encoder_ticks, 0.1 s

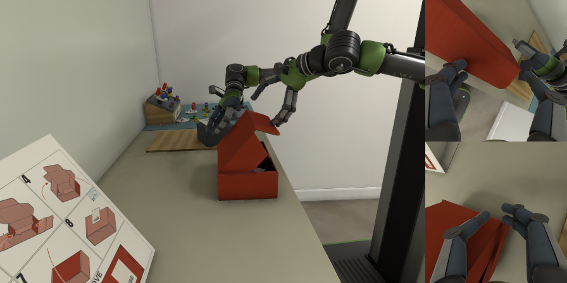R joints -1 8 83 65 -77 55, 613 -58 126, 55 39 -74, 31 -92 -25, 19, tips 0 -19 145, 12 18 147, -12 18 146. L joints -18 -19 124 43 -45 112, 468 31 211, 56 -23 -80, 31 -83 46, 100, tips 0 59 146, 12 -58 147, -12 -58 146. Torso joints 748. Base. Camera 680 761 399, -7 -93 -35, -99 9 -6
2031,2137,2998,2788,1176,2668,19,0,-19,145,12,18,147,-12,18,146,1839,1829,3464,2533,1539,3324,100,0,59,146,12,-58,147,-12,-58,146,748,0,0,2048

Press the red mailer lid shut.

1956,2214,2901,2742,1206,2785,20,0,-18,145,12,18,147,-12,17,146,1839,1829,3462,2536,1541,3322,100,0,59,146,12,-58,147,-12,-59,147,748,0,0,2048
